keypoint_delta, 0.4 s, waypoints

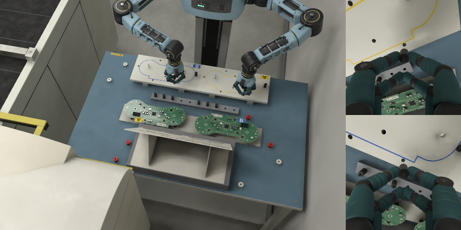R -27 1425 1040, 0 100 0, 98 0 21, 8, tips 19 -11 130, 19 13 131, -19 5 127, -19 -5 127. L 303 1425 965, 0 100 0, 79 0 -61, 8, tips 19 13 130, 19 -11 130, -19 -5 127, -19 5 127. Base. Camera 1526, -2 86 50, 100 3 0

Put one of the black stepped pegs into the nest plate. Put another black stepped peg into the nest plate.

R499535500509501502493501498t500518491i500471483m500480488r500519488 L501536500493501505506501496t500478489i500533478m500522485r500477485 B500500500
